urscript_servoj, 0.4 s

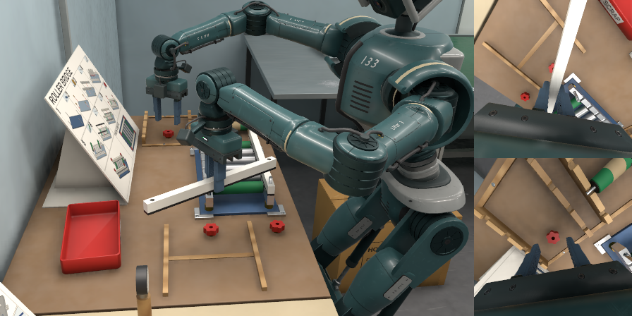R joints 102 36 -113 68 -75 78 -31, 576 -268 61, 0 1 -100, -87 50 0, 52. L joints 88 47 -78 98 -90 101 -98, 478 227 122, 0 0 -100, 52 -85 0, 15. Torso joints 351. Base. Camera 557 1135 647, -12 -88 -45, -99 12 3
servoj([1.7780, 0.6263, -1.9754, 1.1936, -1.3027, 1.3692, -0.5428]) # right
rq_move(134) # right
servoj([1.5421, 0.8190, -1.3607, 1.7041, -1.5631, 1.7591, -1.7109]) # left
rq_move(220) # left
set_torso([0.351])
set_base([0.000, 0.000, 0.0000])

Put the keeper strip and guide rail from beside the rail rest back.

servoj([1.7779, 0.6272, -1.9753, 1.1942, -1.3025, 1.3686, -0.5431]) # right
servoj([1.5487, 0.6533, -1.3682, 1.6738, -1.5690, 1.7625, -1.2873]) # left
rq_move(254) # left
